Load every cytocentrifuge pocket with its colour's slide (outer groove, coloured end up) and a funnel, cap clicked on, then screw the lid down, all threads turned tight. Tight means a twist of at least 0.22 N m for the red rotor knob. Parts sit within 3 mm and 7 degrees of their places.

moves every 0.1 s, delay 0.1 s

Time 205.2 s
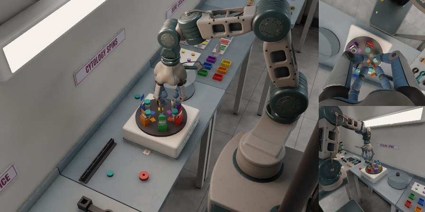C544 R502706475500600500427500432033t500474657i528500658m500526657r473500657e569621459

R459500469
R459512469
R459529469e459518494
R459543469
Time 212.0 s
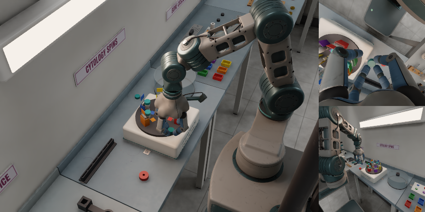C544 R504720451499600500434499425046t500454657i520500658m500519657r480500657e568620454

R525487557500497499500
R508496562500497499500
R495502562500497499500
R485511557501497499500
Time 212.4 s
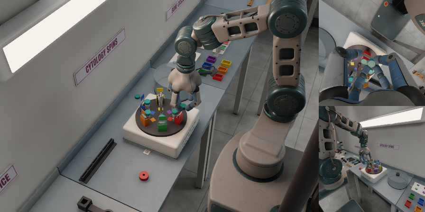C544 R515713476499600499438499421046t500454657i520500658m500519657r480500657e579617457

R481517549
R485515533501498500500
R490510518e487508509
Re496506502
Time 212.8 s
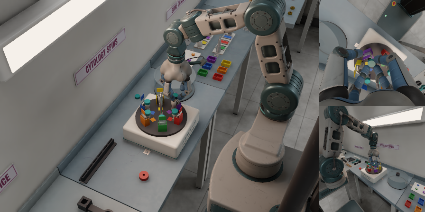C544 R509719494500600499441500419046t500454657i520500658m500519657r480500657e568621465

R498502502
hold
hold
hold
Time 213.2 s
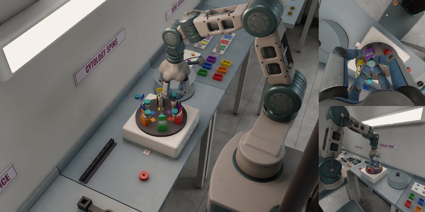C544 R508720495500600500441500419046t500454657i520500658m500519657r480500657e566623466

hold
hold
R500505499
R500509498
R500512499
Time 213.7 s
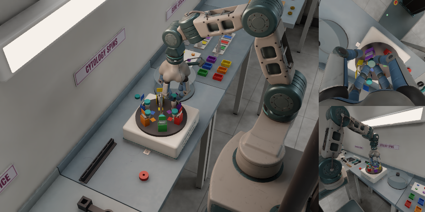C544 R508721494500600500441500419046t500454657i520500658m500519657r480500657e566623466

R500513500
R500510500
R500506500
R500503500
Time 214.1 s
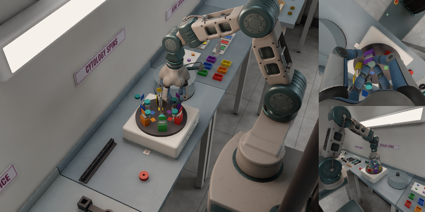C544 R508726494500600500441500419046t500454657i520500658m500519657r480500657e564624467

R500501500
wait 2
Ri510500500m500510500r490500500
Ri509500499m500509499r491500499
Ri509500499m500509499r491500499
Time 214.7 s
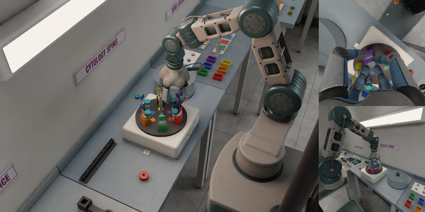C544 R508726494500600500441500419050t500454657i523500657m500523657r476500657e564624467

Ri503500500m500503500r497500500
Rt500500501i499500501m500500501r501500501
Rm500498501
Rr502500501
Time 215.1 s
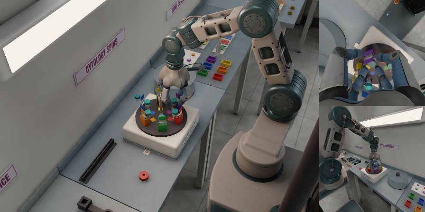C544 R508726494500600500441500419055t500454657i529500657m500528657r471500657e564624467

hold
Ri499500500r501500500
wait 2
R500495500
R500490500
R500489500
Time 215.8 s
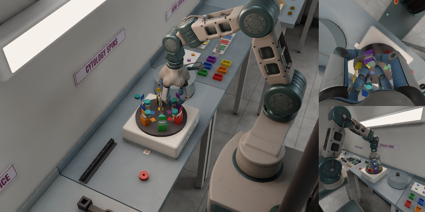C544 R508725494500600500441500419053t500454658i526500658m500526657r473500658e564624467

R500492501
hold
R500499500
hold
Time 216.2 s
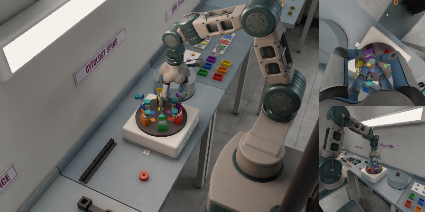C544 R508722494500600500441500419053t500454658i526500658m500526657r473500658e566623467

hold
Ri491500501r509500501
hold
Ri490500500r509500501
Ri487500497r512500498
Ri487500496r513500496
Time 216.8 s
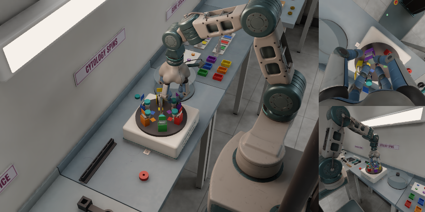C544 R508722494500600500441500419053t500454658i518500659m500526657r481500659e566623467

hold
hold
hold
hold
R500506500500501499500
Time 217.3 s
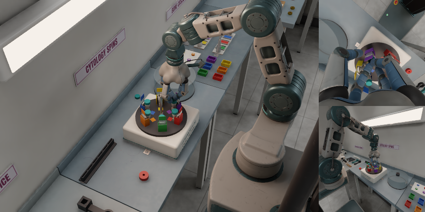C544 R508722494500600500441500419053t500454658i508500656m500526657r491500656e566623467

R500512500
R500515500
R500517500i496500499r504500499
R500517500i495500498r507500498
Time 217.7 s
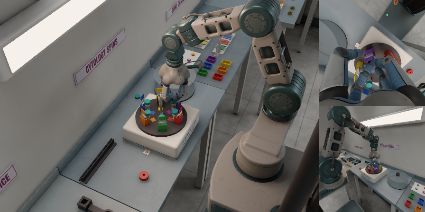C544 R508724494500600500440501420053t500454658i508500655m500526657r492500655e564623467

R500515500i493500498r509500498
R501509500i490500497r511500496
R501500500i489500497r512500496
R501489500i488500496r513500494
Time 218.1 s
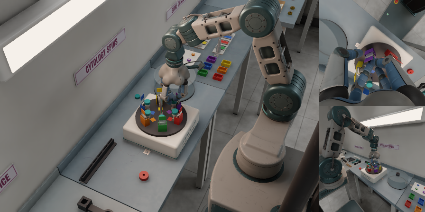C544 R508724495500600501440500420053t500454658i508500656m500526657r493500656e564623467

R501478500i493500497r507500496
R500477499i496500497r503500497
R500484500i497500497r502500497
R499492501i498500497
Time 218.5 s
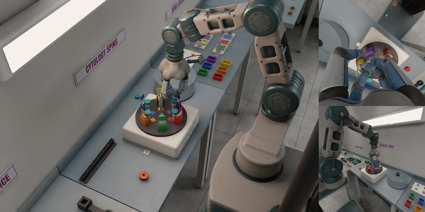C544 R508717494501600500440501420053t500454658i507500657m500526657r492500657e567622466

Rr503500498
hold
hold
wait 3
R498495503500501500500t500513499i519500501m500501500r481500501
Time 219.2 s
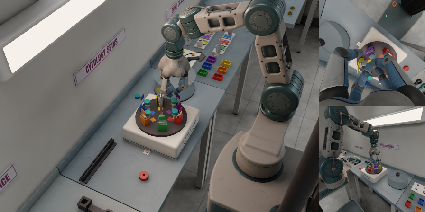C544 R508715495501600500440501420053t500454658i508500656m500526657r492500656e567621466

R493489508500503500500
R483484518500508500500t500513499
R473484530500513500500t500500499i504500499m500497499r496500499
R465491539500516500500t500506497i486500493m500484493r514500493
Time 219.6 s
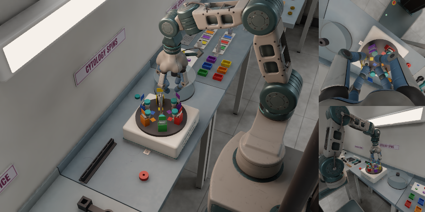C544 R506712497501600500438500422042t500466657i523500657m500527657r477500657e565622468

R461502543500518501500t500503501i501500501m500500501r498500501e461520528
R459519545500519501500t500501502i505500502m500504502r495500502e456527532
R460534545501520501500t500501502e454534533
R460546545501519500500t500503499i499500499m500498499r502500499e453537532
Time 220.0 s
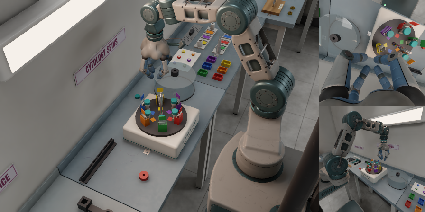C544 R489711515500600499419500442034t500470657i523500656m500523656r477500656e549630479

R463552542501518501500t500512495i483500492m500483492r517500492e454541532
R470555533501514501500t500503499i496500499m500496499r504500499e463538525
R479556523501510501500t500506498i492500497m500492496r508500496e472536519
R489552512t500496503i511500505m500511504r489500504e483530512
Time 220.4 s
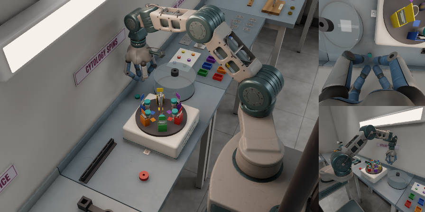C544 R475729531500600499407500462021t500477655i517500653m500517654r483500654e530646492

R496546504501502501500
R499532500m500510504r490500504
R500517500t500498501
R500507500
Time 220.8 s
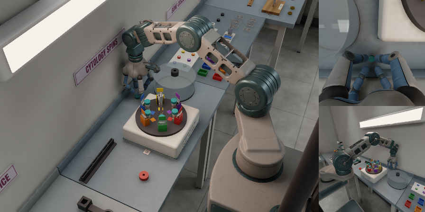C544 R471750536500600499405500469032t500474657i525500657m500525657r475500657e524657496

hold
hold
hold
hold
R500505500501500500500
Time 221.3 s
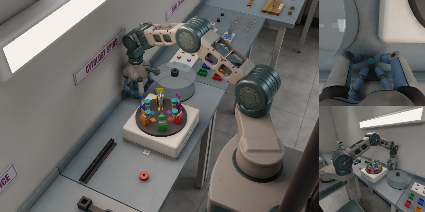C544 R471752536500600500405500469034t500473658i526500658m500527657r473500657e524657496

R500511500
R500513500
R500512500
R499510500
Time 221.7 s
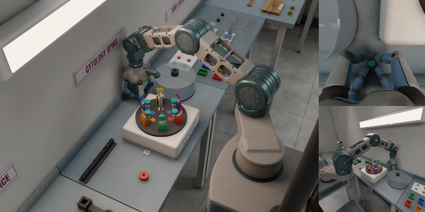C544 R471756536500600500405500469034t500473658i526500658m500527657r473500657e523659496

R500507500
R500503500
hold
hold
Rt500505500i495500500m500495500r505500500
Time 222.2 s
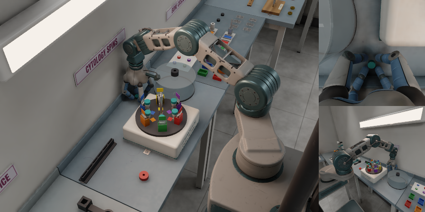C544 R471759536500600500405500469034t500473658i526500658m500527657r473500657e522660497

hold
R500502500t500506500i495500500m500495500r505500500
Rt500505500i495500500m500495500r505500500
Rt500505500i495500500m500495500r505500500
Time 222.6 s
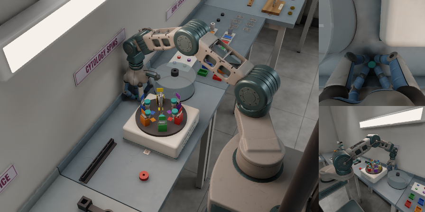C544 R471759536500600500405500469024t500479658i522500658m500522658r478500658e522660497

Rt500506500i495500500m500495500r505500500
Rt500501499i499500499m500498499r502500499
Rt500504498i494500497m500494497r506500497
R500502500
R500500500t500504498
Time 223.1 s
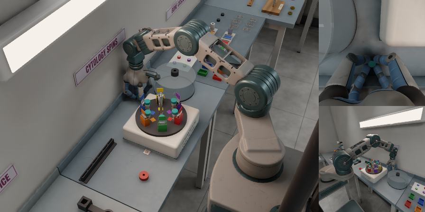C544 R471759536500600500405500469019t500481658i519500657m500519658r481500658e522660497

R500497500
R500493500
R500492500
hold
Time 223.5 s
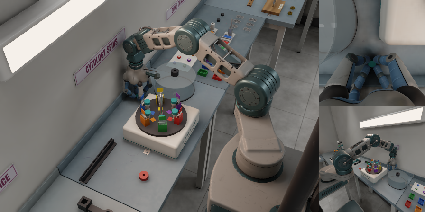C544 R471757536500600501405500469019t500481657i519500657m500519658r481500658e522659497

R500499500
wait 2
Rt500503499i501500500m500496499r499500500
hold
Ri501500500m500496498r499500500
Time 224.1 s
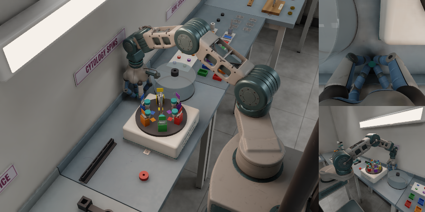C544 R471756536500600500405500469019t500481657i519500657m500519658r481500658e523659496

Ri501500500r499500500
Rr499500500
Rr499500500
Rr499500500
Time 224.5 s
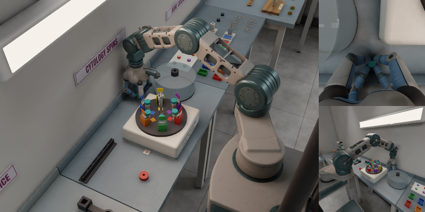C544 R471756536500600500405500469019t500481657i521500658m500520658r479500658e523659496

hold
hold
R502494498r491500499
R504485494
R510468485500499500500r490500499
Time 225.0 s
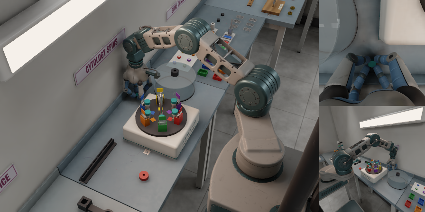C544 R471756536500600500405500469019t500482657i521500658m500520658r478500658e523658496

R515453476500498499500r487500501e525466480
R520442470500498499500r486500501
R522439467499498499500
R522440465499497499500
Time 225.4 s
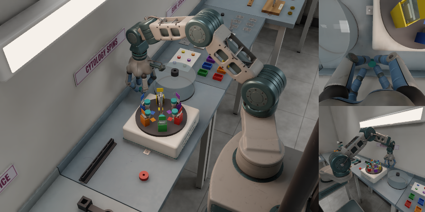C544 R476741528500600501406500467019t500482657i521500658m500520658r464500658e532645489

R522445464499497499500
R523460464499497499500
R522477465
R521496469499498499500
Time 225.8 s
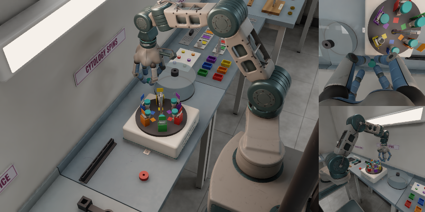C544 R486716512500600501407500463019t500482657i521500658m500520658r456500658e547630477

R520509474499498499500
R515515484
R509515493499499500500
R504510499
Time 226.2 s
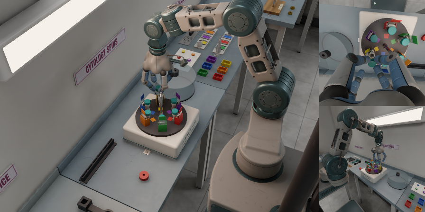C544 R494717501500600501408501461019t500482657i521500658m500520658r456500658e554625472

R501504500
hold
hold
hold
hold
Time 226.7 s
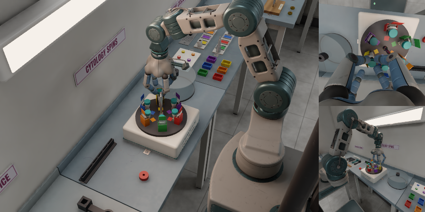C544 R495720501500600500408500460019t500482657i521500658m500520658r456500658e555626472

hold
R500505501
R501510501500499500500
R501513501e499508502
R500513500e499507501
R500510500
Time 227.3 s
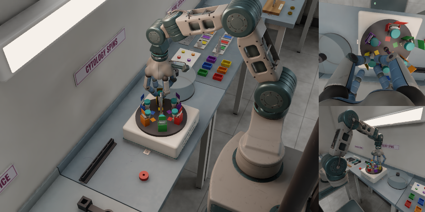C544 R495723501500600500409500459019t500482657i521500658m500520658r456500658e554627473

R499506500
R500503500
hold
hold
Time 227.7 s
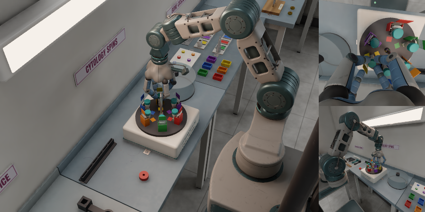C544 R495726501500600500409500459019t500482657i521500658m500520658r456500658e553628473

hold
Rt500486499i505500500m500507500
Rt500486497m500510500
Rt500486497m500510500
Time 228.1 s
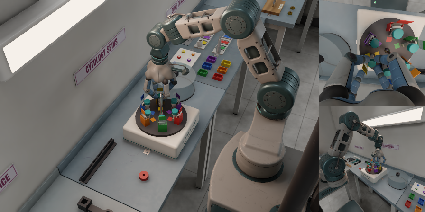C544 R495726501500600500409500459022t500479657i522500658m500521657r456500658e553628473

Rt500497501m500504500r499500500
Rt500504503m500499500
Rt500506502m500497500
Rt500505501
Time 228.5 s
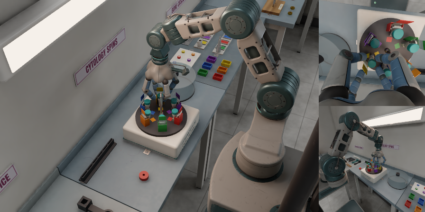C544 R495726501500600500409500460041t500469657i526500658m500529657r456500658e553628473

hold
Rt500501500
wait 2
R500495500
R500490500
R500489500
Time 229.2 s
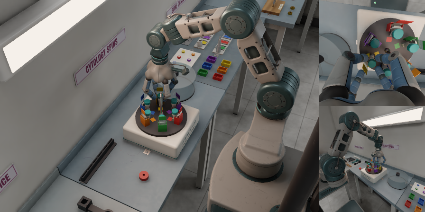C544 R495726501500600500409500460034t500474657i526500658m500526657r455500658e553628473

R500492499
R499496499500501500500
R499499500
hold
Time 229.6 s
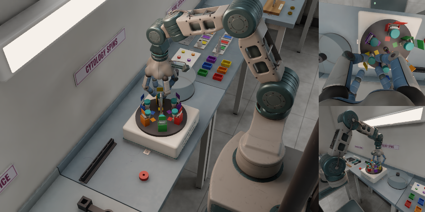C544 R495722501500600500409500460034t500474657i526500658m500526657r455500658e554627472

hold
Rt500511500m500491501
Rt500516500
Rt500517499m500491501
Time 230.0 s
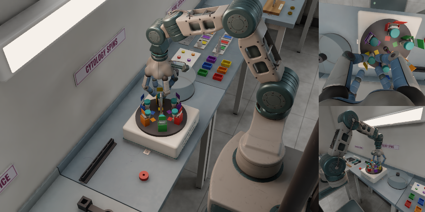C544 R495722501500600500408500460030t500476658i526500658m500525658r455500658e554627472

Rt500511498m500488498
Rm500487496
hold
hold
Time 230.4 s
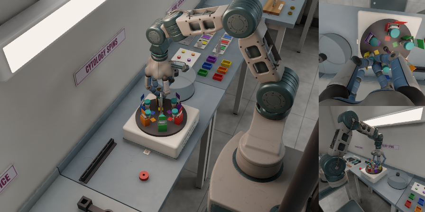C544 R495722501500600500408500460002t500492656i526500658m500513658r455500658e554627472

hold
hold
R500506500
R501512499500499500500
R501514499
